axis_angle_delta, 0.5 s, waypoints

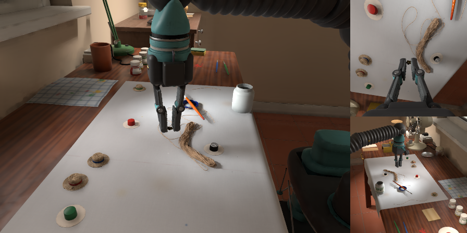R 251 -549 61, 0 0 -100, -31 95 0, 11. Camera 669 -488 302, -87 -11 -48, -13 99 1

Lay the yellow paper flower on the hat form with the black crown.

position: -0.7 7.7 0.0; rotation: 0.99 -0.15 0.06 0.2; gripper: 0.9
